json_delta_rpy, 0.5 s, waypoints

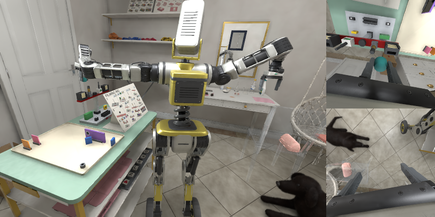R 193 -650 338, 0 0 -100, 0 100 0, 110. L 301 684 337, 8 18 -98, -91 41 0, 34. Base. Camera -798 163 560, 93 -6 -37, -5 -100 4

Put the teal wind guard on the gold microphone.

{"right": {"position": {"x": -0.4, "y": 0.1, "z": 0.2}}, "left": {"position": {"x": 31.5, "y": -8.0, "z": -22.4}, "rotation": {"roll": 0.2, "pitch": -0.2, "yaw": -4.5}, "grip": 0.22}}
